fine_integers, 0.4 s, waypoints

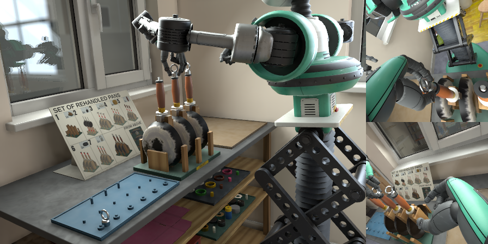R 390 -183 383, 1 88 -47, 100 -2 0, 21, tips 14 22 125, 15 72 126, 6 43 74, -10 40 66, -22 39 59. L 471 105 362, 0 -3 -100, 87 49 -1, 17, tips 16 -31 124, 23 -64 125, 6 -62 125, -10 -43 56, -22 -41 51. Base. Camera -275 1145 490, 55 -80 -25, -83 -56 -6
38979,-18342,38281,-15767,-15531,-9441,2094,1433,2155,12494,1547,7181,12588,618,4317,7367,-978,4030,6570,-2152,3880,5922,47081,10542,36183,15826,26943,-343,1697,1564,-3108,12385,2341,-6445,12549,615,-6166,12467,-989,-4254,5576,-2184,-4149,5136,0,0,0

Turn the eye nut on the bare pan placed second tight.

38939,-18260,38330,-15766,-15539,-9440,2095,1450,2178,12491,1540,7156,12584,611,4328,7388,-987,4003,6552,-2139,3958,5901,46949,10675,36189,7012,30557,-234,2256,1557,-2869,12384,2292,-6670,12552,616,-6564,12466,-999,-4276,5542,-2146,-4149,5140,0,-10,3
